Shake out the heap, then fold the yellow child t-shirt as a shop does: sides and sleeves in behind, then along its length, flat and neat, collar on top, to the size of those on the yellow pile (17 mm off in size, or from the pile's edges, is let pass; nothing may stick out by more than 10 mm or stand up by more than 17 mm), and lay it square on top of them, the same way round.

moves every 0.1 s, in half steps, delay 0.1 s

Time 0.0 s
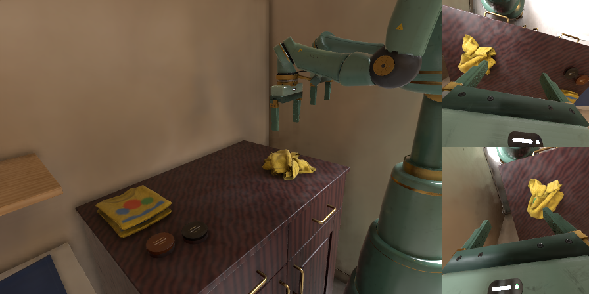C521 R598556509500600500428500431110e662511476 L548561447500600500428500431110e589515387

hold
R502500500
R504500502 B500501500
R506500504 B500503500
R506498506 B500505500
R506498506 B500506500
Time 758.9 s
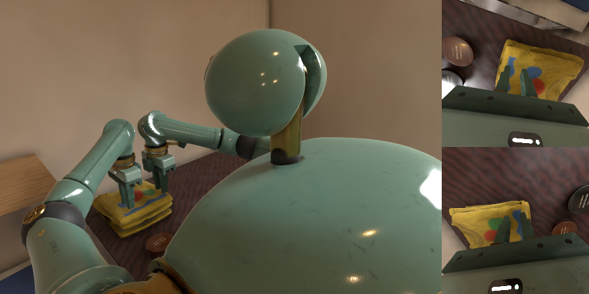C521 R445603429494600506574508433022e517569428 L424603409491600503428492569022e424569338

L500492500
L502498500
hold
hold
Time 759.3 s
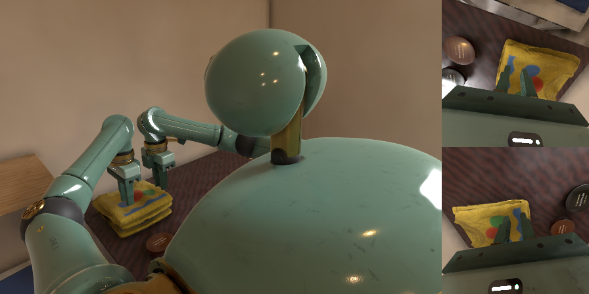C521 R445601429494600506574508433022e517568428 L424601409491600503428492569022e424567338

hold
R492480500508500510540 L492482498510500508540e488508488
R484462502516500518540 L482464500520498516540
R482452502518500520540 L478454499525498521540
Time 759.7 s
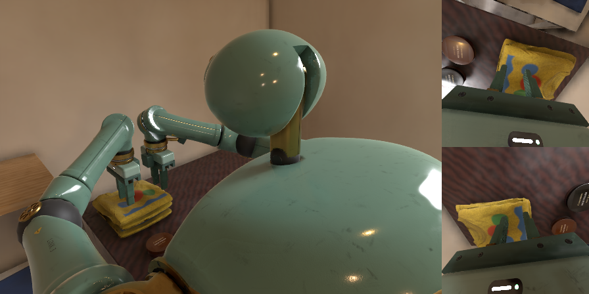C521 R443598429490599509574514434048e517568428 L423599410488599508428486568051e423568337

R482452502518500520540 L478452499523498521540
R482454504519500522540 L478452501522496519540
R482456504516500520519 L480456500522496517500
R488472502510500512500 L488472498514498512500
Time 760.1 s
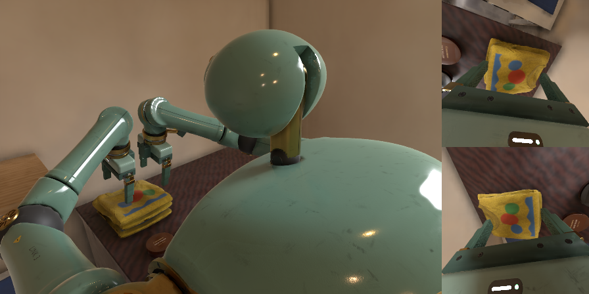C521 R440589430476594522570533437110e519566429 L418589410473593523431464563109e418567332

hold
L500498500
R502500500
R500500502500500502460 L496500500500500502460
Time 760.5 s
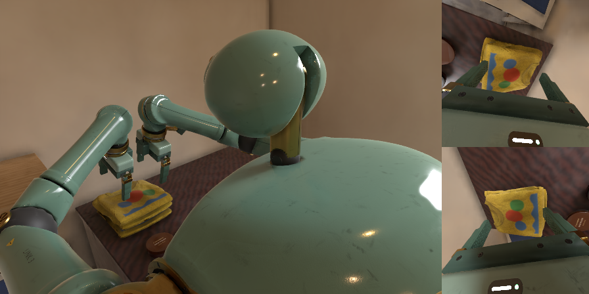C521 R438586430472593525569537438110e519565429 L417587410470591527432459561109e417567331

R493506522500500506460 L478506509502492504460
R483514544500500510460 L458514517506484508460
R479518556500502512460 L449518523506480510460
R477518557500502514460 L444516521506480512460
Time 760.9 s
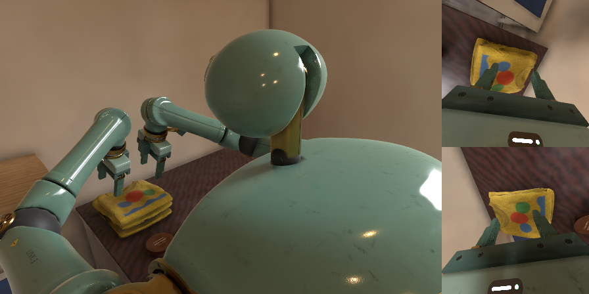C521 R436588436468592525567540438070e519568430 L412589412464589527429455555069e417568331

R479516554500500516460 L444514519508480512460
R479516554500500516470 L446514519508480512471
R479518556500502514500 L446516521508480510500
R477518557500502514500 L446516521508480510500
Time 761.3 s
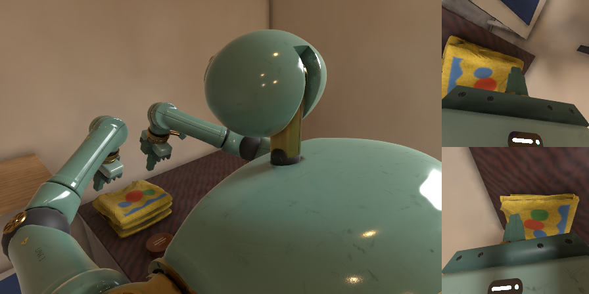C521 R431592448459588524562546437000e520573430 L400592416454585525426448542000e420569334

R481520548500500514500 L452520519506484510500
R485524542502502514500 L460522517504488510500
R487526538502502514500 L466524515504490510500
R485526538502502512500 L466526513504490508500
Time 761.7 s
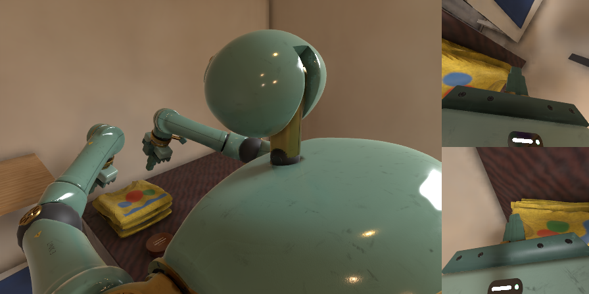C521 R427597458452584525557552437000e520576429 L390597420446581522425442532000e423569337

R485526536502502512500 L466526515504492508500
R487526534502502512500 L466526513504492508500
R493526522 L480526508
R496526508502500504500 L492526502
